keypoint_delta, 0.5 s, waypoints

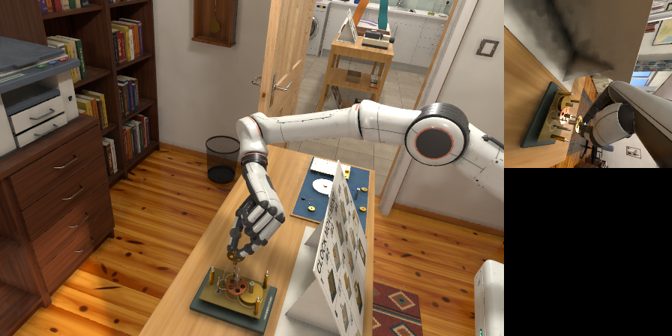R 30 590 572, -49 68 -54, 74 0 -68, 0, tips 22 52 177, 23 79 178, 9 64 89, -14 61 79, -31 59 72. Base. Camera 1537, 6 54 84, 99 -10 0

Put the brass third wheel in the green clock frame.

R500514500502499499502499499t501509498i502491497m500500500r500500500l501499500 B500500500
